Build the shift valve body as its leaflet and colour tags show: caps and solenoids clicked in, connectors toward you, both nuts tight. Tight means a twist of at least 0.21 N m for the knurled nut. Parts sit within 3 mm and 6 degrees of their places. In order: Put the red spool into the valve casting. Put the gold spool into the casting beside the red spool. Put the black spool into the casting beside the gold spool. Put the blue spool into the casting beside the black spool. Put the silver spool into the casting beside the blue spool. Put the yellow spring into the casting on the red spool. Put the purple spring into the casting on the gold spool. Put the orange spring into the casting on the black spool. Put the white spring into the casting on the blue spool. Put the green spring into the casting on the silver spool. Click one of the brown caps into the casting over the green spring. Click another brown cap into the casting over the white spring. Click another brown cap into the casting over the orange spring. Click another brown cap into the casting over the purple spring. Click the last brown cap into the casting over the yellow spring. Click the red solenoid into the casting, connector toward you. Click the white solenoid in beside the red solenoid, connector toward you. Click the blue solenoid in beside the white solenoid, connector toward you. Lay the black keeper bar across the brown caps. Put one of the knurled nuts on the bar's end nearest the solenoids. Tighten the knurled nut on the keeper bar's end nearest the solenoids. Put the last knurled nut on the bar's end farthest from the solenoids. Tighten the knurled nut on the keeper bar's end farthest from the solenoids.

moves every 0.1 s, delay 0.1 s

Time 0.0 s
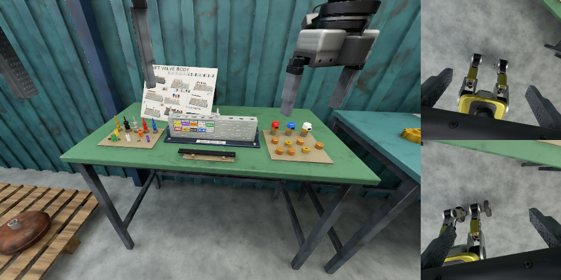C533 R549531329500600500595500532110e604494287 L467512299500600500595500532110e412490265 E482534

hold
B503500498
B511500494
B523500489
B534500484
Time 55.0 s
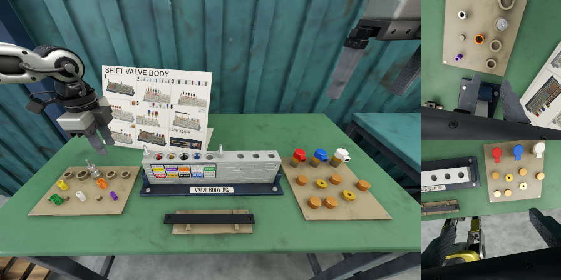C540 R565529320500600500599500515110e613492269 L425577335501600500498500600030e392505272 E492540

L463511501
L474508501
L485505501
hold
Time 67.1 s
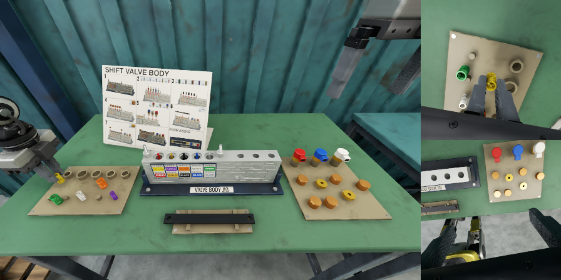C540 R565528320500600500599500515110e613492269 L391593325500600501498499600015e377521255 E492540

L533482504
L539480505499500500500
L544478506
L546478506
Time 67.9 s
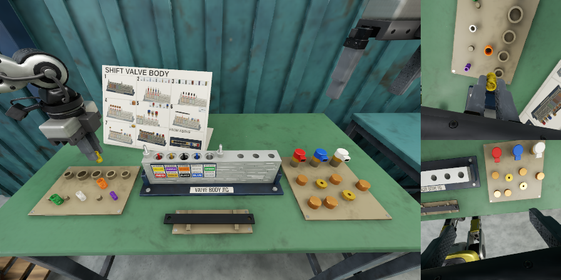C540 R565529320500600500599500515110e613492269 L426575329500600500498500600015e386510268 E492540

L545478506
L545479506
L542482505
L537487504e525488515
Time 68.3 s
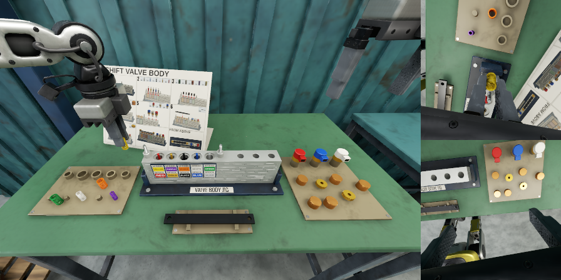C540 R565529320500600500599500515110e613492269 L446565332500600500498500600015e397504277 E492540

L532495504
L527502503
L520511502
L514517502
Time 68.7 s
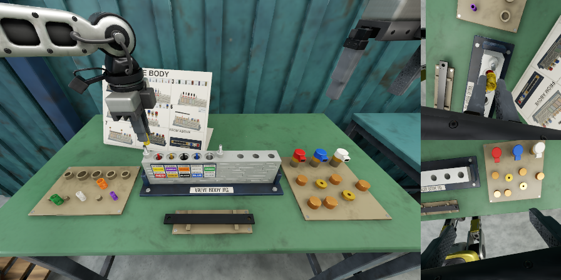C540 R565529320500600500599500515110e613492269 L460565333500600500498500600015e408502284 E492540

L509519502
L506516501
L503509500500500500500
hold
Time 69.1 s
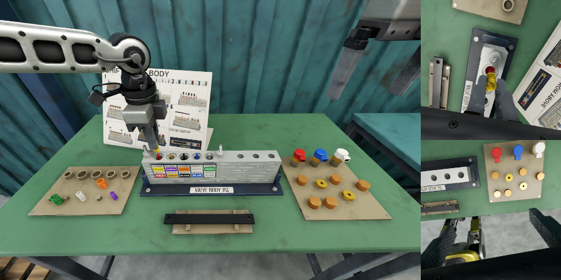C540 R565529320500600500599500515110e613492269 L463571334500600500498500600015e409504286 E492540

hold
hold
L499505500
L500509499
L500510499
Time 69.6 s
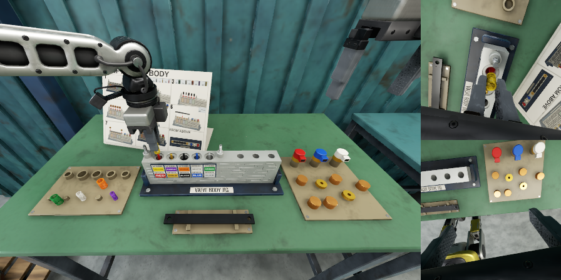C540 R565529320500600500599500515110e613492269 L463573334500600500498500600015e409505287 E492540

L500508500
L500510501
L500513500
L500513500
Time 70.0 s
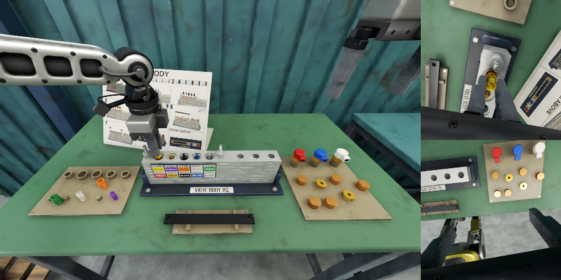C540 R565529320500600500599500515110e613492269 L463578334500600500498500600015e409508288 E492540

L500511500
L500506500
hold
L500501500
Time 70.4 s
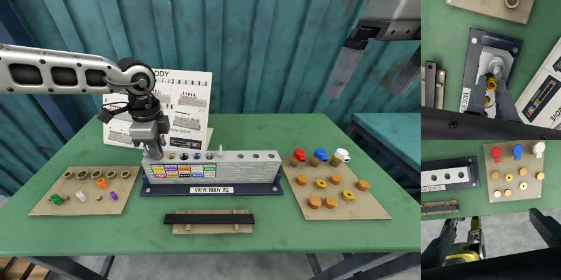C540 R565529320500600500599500515110e613492269 L463581334500600500498500600015e409509288 E492540

hold
L500501500500500500515
L500501500500500500514
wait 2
L500499500
L500493500
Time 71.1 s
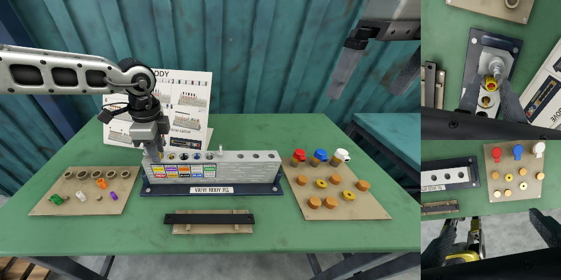C540 R565529320500600500599500515110e613492269 L463581334500600500498500600029e409509288 E492540

L500486500
L499480500
L498477499500500500505
L494478497e496488492
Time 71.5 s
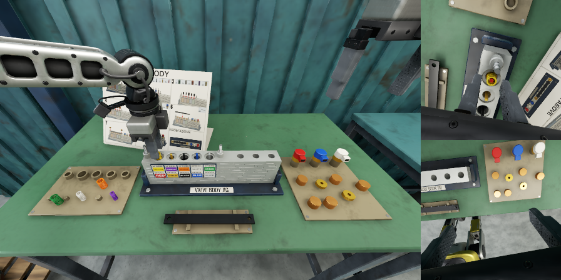C540 R565529320500600500599500515110e613492269 L463576333500600500498500600029e409507287 E492540

L489482494
L485488491500500500497
L482495490
L476502487
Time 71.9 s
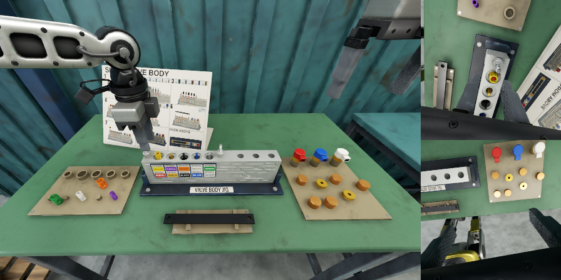C540 R565528320500600500599500515110e612492269 L458568331500600500498500600031e405503283 E492540

L471509485
L470517484
L471524484
L471530483e478511482
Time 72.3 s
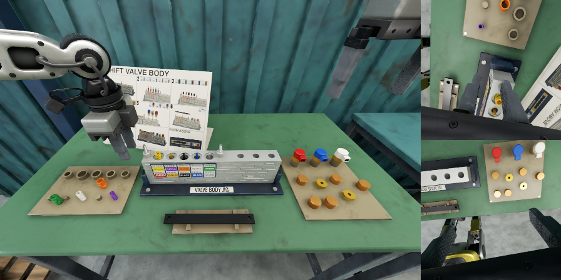C540 R565528320500600500599500515110e613492269 L445573324500600500498500600031e393507274 E492540

L471533484
L474530486
L479525488
L486519492
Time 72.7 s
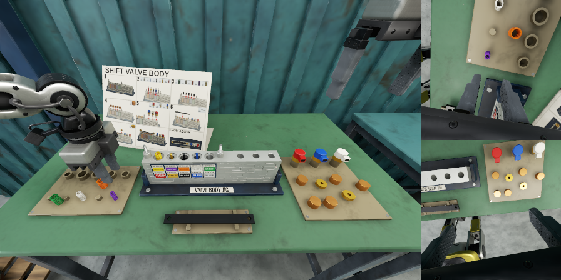C540 R565529320500600500599500515110e613492269 L435585318500600500498500600031e386511268 E492540

L492515495
L496514498
L499513500
L500508500
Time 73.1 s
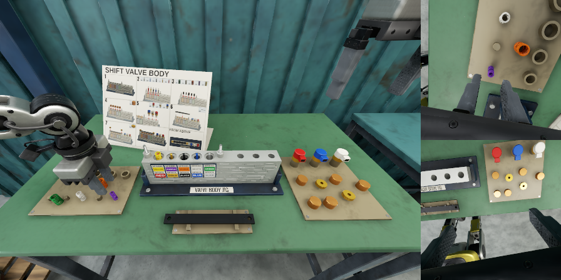C540 R565529320500600500599500515110e613492269 L431592315500600500498500600031e383515266 E492540

hold
L500500500
hold
L500501500
L501505500
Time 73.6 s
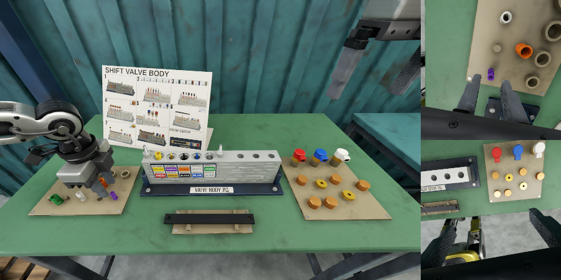C540 R565529320500600500599500515110e613492269 L431594315500600500498500600031e383516266 E492540

L501510500
L501513500
L500513500
L500511501
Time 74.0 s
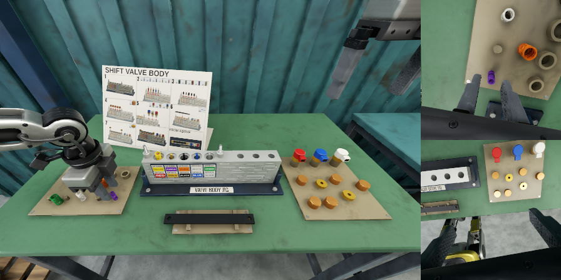C540 R565529320500600500599500515110e613492269 L431599315500600500498500600031e384518268 E492540

L500510500
hold
hold
L500500500
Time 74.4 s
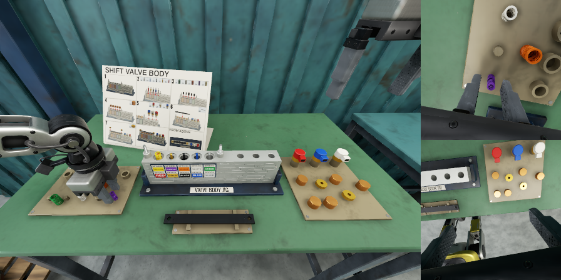C540 R565529320500600500599500515110e613492269 L431602315500600500498500600031e384519268 E492540

L500500500500499500469
hold
hold
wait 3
L500493500
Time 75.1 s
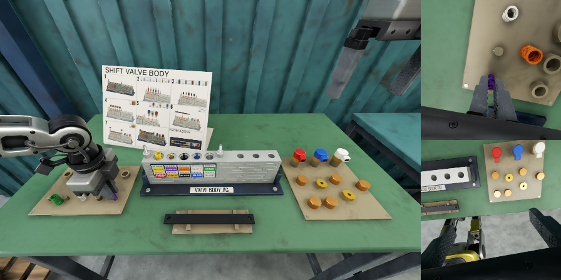C540 R565529320500600500599500515110e613492269 L431602315500600500497500600011e384519268 E492540

L500485500
L500478500e500489496
L500473500e500487495
L503469501e501487496
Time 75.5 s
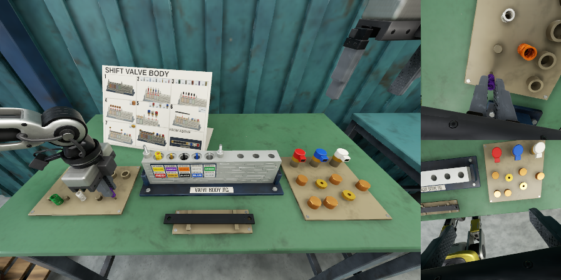C540 R565529320500600500599500515110e613492269 L431596315500600500497500600011e384516267 E492540

L506468503e504485499
L513471506e509486506
L520474509
L527475512
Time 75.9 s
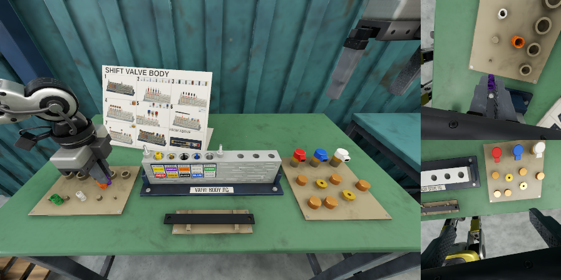C540 R565529320500600500599500514110e613492269 L435582317500600500497500600011e387509268 E492540

L533474514500501500500
L534475515
L533477514
L529482513
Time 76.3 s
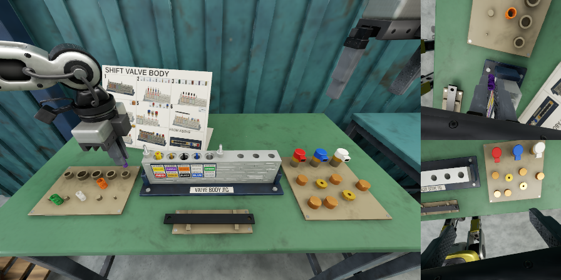C540 R565528320500600500599500515110e613492269 L447572323500600500498500600011e394505275 E492540

L527488512
L529497512e526494517
L532503513
L530506513
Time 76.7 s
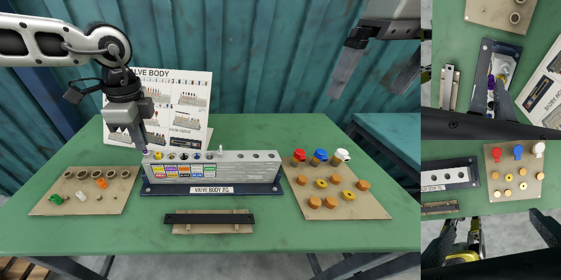C540 R565529320500600500599500515110e613492269 L461567329500600499498501600011e408501284 E492540

L525508511
L518510508
L512510505
L505506503
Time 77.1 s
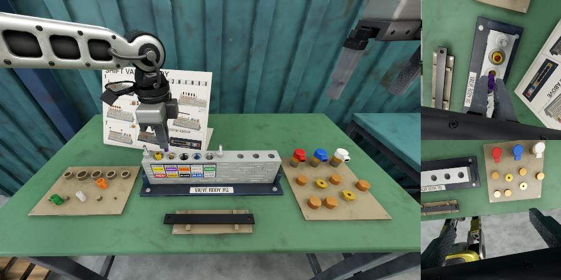C540 R565529320500600500599500515110e613492269 L470570333500600499498501600011e415503289 E492540

hold
L500500500
hold
L500501500
L499504500
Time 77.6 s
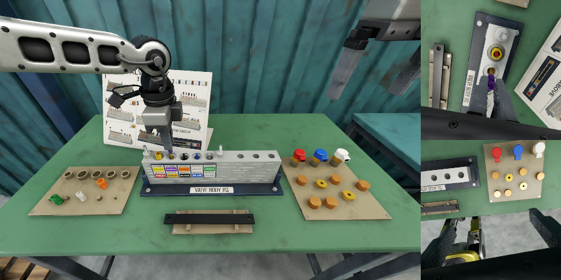C540 R565529320500600500599500515110e613492269 L472572334500600500498500600011e416504290 E492540

L499508500
L499509500
L500509500
L500511500
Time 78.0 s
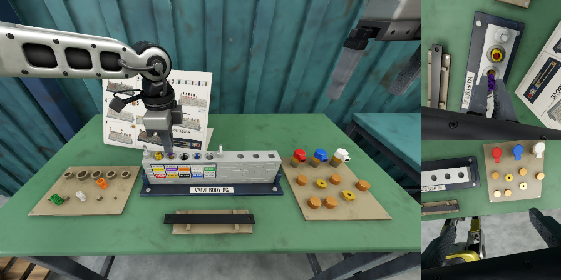C540 R565529320500600500599500515110e613492269 L472575334500600500498500600011e416505290 E492540

L500513500
L500513501
L500511501
L500506500
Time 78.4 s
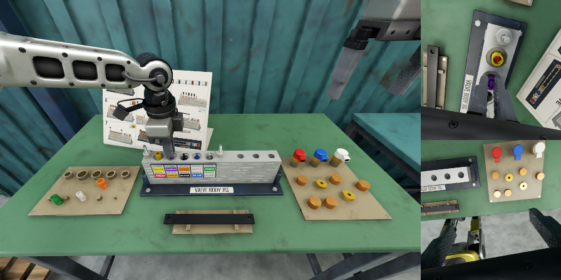C540 R565529320500600500599500515110e613492269 L472580334500600500498500600011e416508291 E492540

hold
hold
hold
L500500500500500500515
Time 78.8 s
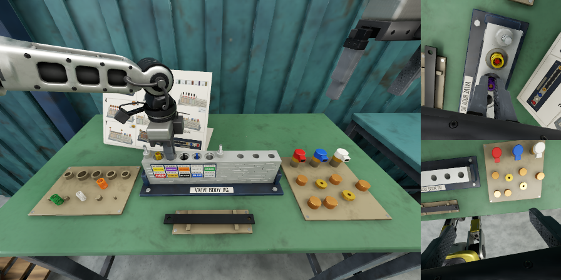C540 R565529320500600500599500515110e613492269 L472581334500600500498500600011e416509291 E492540

L500500500500500500514
hold
hold
L500497500
L500490500
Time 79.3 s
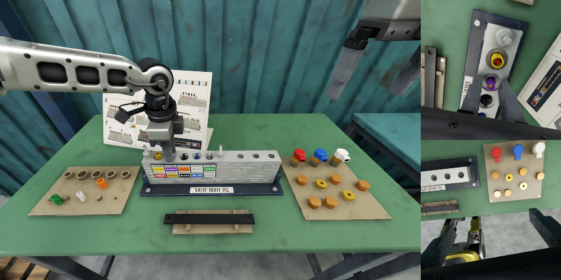C540 R565529320500600500599500515110e613492269 L472581334500600500498500600025e416509291 E492540

L499483500
L497479499
L492479499500500500514
L485483498
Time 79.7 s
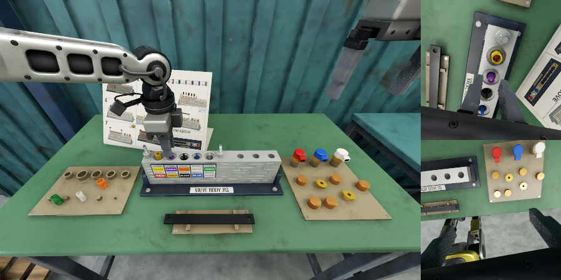C540 R565529320500600500599500515110e613492269 L471574334500600500498500600030e414505289 E492540

L477487497e484492488
L469489496
L464493495
L461499494
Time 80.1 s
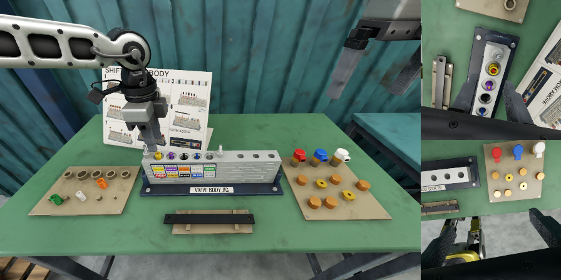C540 R565529320500600500599500515110e613492269 L460568332500600500498500600039e405503283 E492540

L462507495
L466515496
L467522496
L464528495e479512485
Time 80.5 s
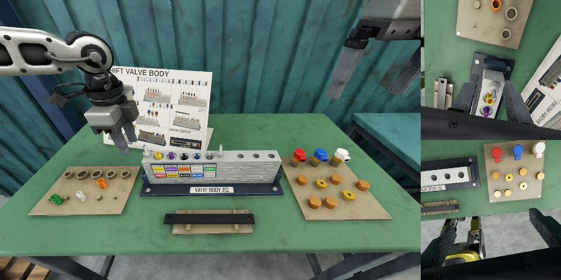C540 R565529320500600500599500515110e613492269 L446571330500600500498500600039e397505278 E492540

L462531495
L461532495
L463531495
L467527495
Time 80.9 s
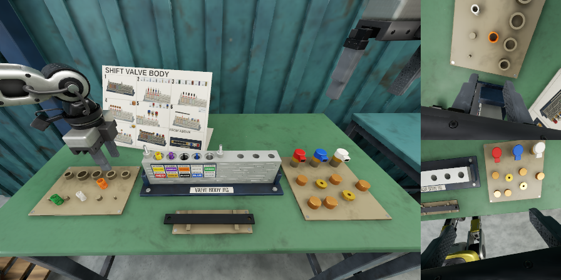C540 R565529320500600500599500515110e613492269 L430584328500600500498500600039e388512271 E492540

L474521496
L482515498
L489509499
hold
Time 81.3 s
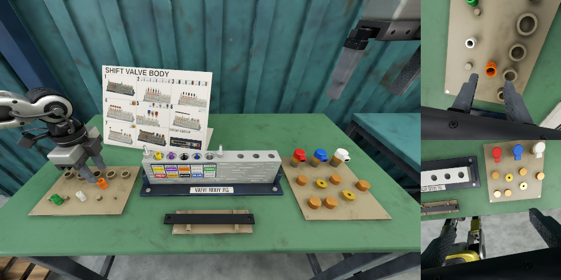C540 R565529320500600500599500515110e613492269 L418594326500600500498500600039e383518266 E492540

hold
hold
L501505500
L501510499
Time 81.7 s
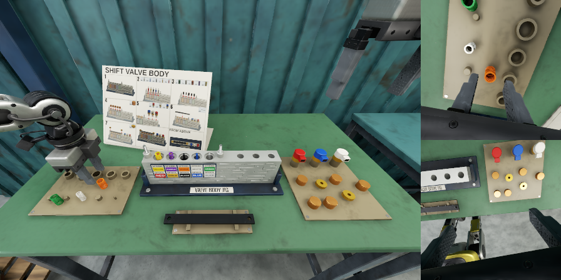C540 R565529320500600500599500515110e613492269 L417594326500600500498500600039e383518266 E492540

L501513499
L501513500
L500512500
L500510500e502501503
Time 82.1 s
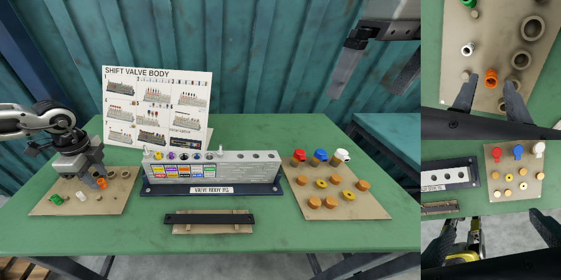C540 R565529320500600500599500515110e613492269 L417601326500600500498500600039e383520267 E492540

hold
L500501500
L500500500501500500500
L500500500501500500462
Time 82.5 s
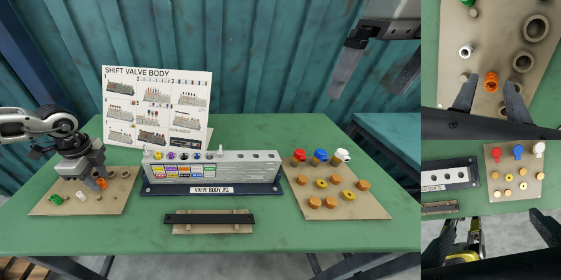C540 R565529320500600500599500515110e613492269 L417602326500600500498500600039e384520268 E492540

hold
hold
hold
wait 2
L500493500
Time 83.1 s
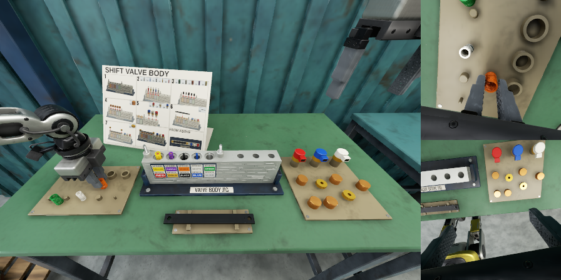C540 R565529320500600500599500515110e613492269 L417602326500600501498499600019e383520267 E492540

L500485500
L503479501
L507476501
L514475502
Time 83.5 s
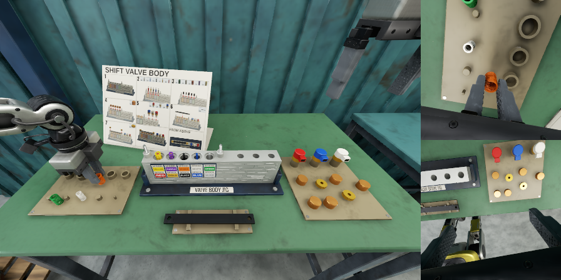C540 R565529320500600500599500515110e613492269 L418595326500600501498499600019e383518266 E492540

L522475503
L529472504
L535468504499500500500e517481514
L537466504e520479515
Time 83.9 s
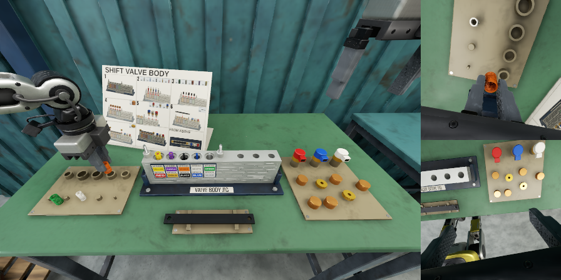C540 R565528320500600500599500515110e613492269 L431581327500600500498500600019e388511271 E492540

L538466505
L536468505
L533471504
L530477504
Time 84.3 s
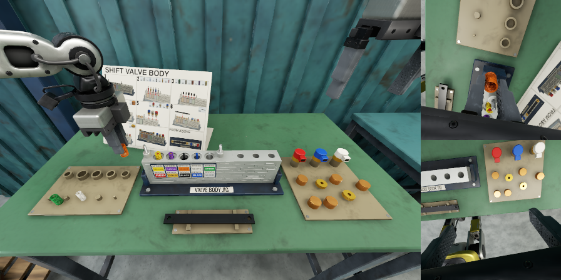C540 R565528320500600500599500515110e613492269 L444569329500600500498500600019e395505276 E492540

L528484504
L531492504
L534500504
L539508504e528498517
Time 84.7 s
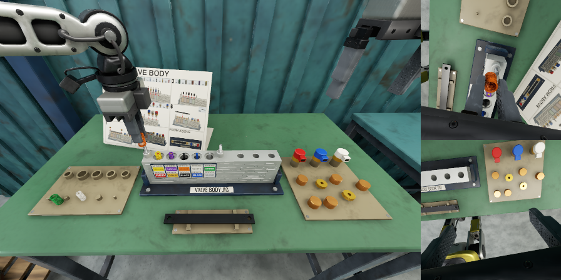C540 R565528320500600500599500515110e613492269 L458563331500600500498500600019e404501281 E492540

L541514505e531500518
L539516505
L534515504
L526511504
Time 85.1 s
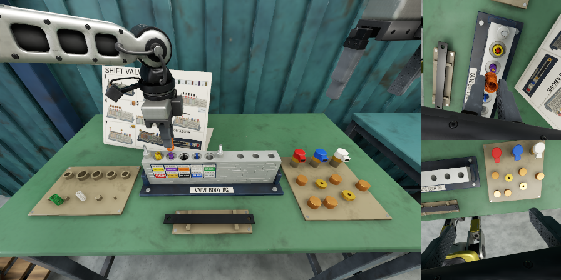C540 R565529320500600500599500515110e613492269 L474569333500600499498501600019e417502289 E492540

L517508503
L508504501
L502501500
hold
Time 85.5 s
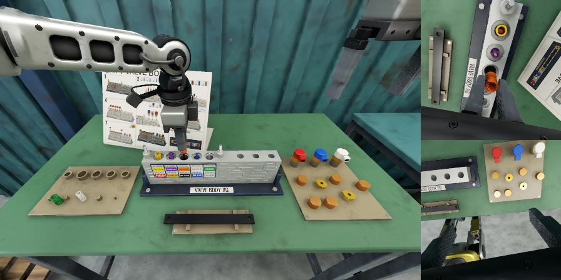C540 R565529320500600500599500515110e613492269 L481572334500600500498500600019e423504293 E492540

hold
L500505499
L499509499
L499510499
L500509500
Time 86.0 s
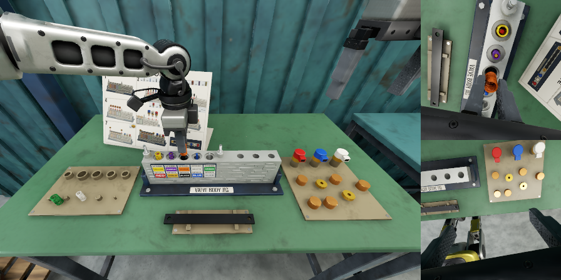C540 R565529320500600500599500515110e613492269 L481574334500600500498500600019e423505293 E492540

L500511500
L500513500
L500512500
L500511500
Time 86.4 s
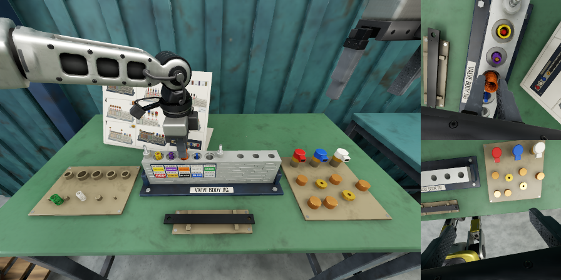C540 R565529320500600500599500515110e613492269 L481579334500600500498500600019e423507294 E492540

hold
L500502500
hold
hold
L500501500500500500515
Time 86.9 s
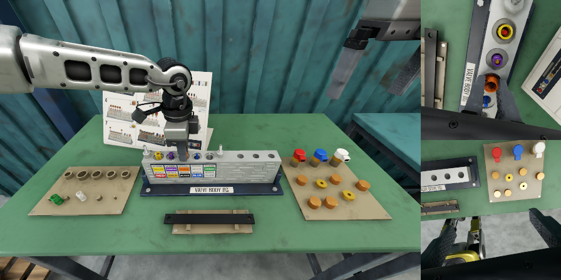C540 R565529320500600500599500515110e613492269 L481581334500600500498500600019e423508294 E492540

L500501500500500500514
hold
hold
L500496500
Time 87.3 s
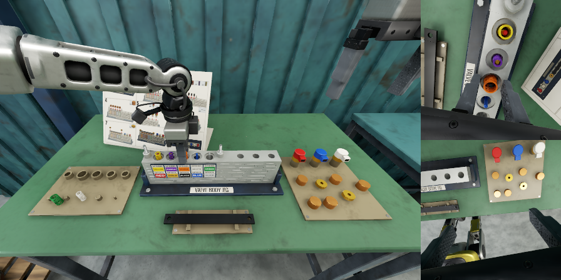C540 R565529320500600500599500515110e613492269 L481581334500600500498500600033e423508294 E492540

L500489500
L498482500
L494478499
L488480497
